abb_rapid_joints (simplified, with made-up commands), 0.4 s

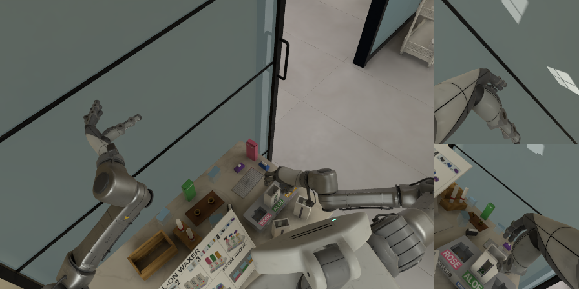R joints 12 61 -56 117 -1 -23 53, 517 -215 172, 26 20 -95, 76 57 32, 53, tips 13 16 134, 26 85 135, 7 86 135, -11 43 71. L joints 46 58 -23 133 17 -71 144, 663 223 729, 71 -70 -8, -70 -71 -1, 104, tips 9 10 133, 25 -112 135, 7 -113 135, -11 -113 131. Torso joints 925. Base. Camera -34 181 1438, 55 -18 -82, -41 -91 -8
T_ROB_R: MoveAbsJ [12.4,60.9,-56.0,117.2,-1.2,-23.4,53.3], v10, fine, tool0;
T_ROB_R: g_MoveTo 53.1;
T_ROB_R: Set_thumb [13.0,16.2,133.8];
T_ROB_R: Set_index [25.7,85.4,134.9];
T_ROB_R: Set_middle [6.8,85.6,135.1];
T_ROB_R: Set_ring [-10.7,43.5,71.0];
T_ROB_L: MoveAbsJ [45.8,58.3,-22.7,132.6,16.7,-71.3,144.3], v10, fine, tool0;
T_ROB_L: g_MoveTo 103.7;
T_ROB_L: Set_thumb [8.8,9.9,133.1];
T_ROB_L: Set_index [24.9,-112.5,134.8];
T_ROB_L: Set_middle [6.5,-112.5,135.3];
T_ROB_L: Set_ring [-11.4,-113.2,131.3];
Set_torso [924.7];
Set_base [0.0,0.0,0.0];

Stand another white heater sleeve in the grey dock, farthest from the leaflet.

T_ROB_R: MoveAbsJ [26.8,72.0,-73.3,113.7,8.8,-1.8,44.5], v200, fine, tool0;
T_ROB_R: g_MoveTo 53.4;
T_ROB_R: Set_thumb [12.6,16.0,133.8];
T_ROB_R: Set_index [25.7,85.6,134.9];
T_ROB_R: Set_middle [6.8,85.7,135.1];
T_ROB_R: Set_ring [-10.7,43.9,71.3];
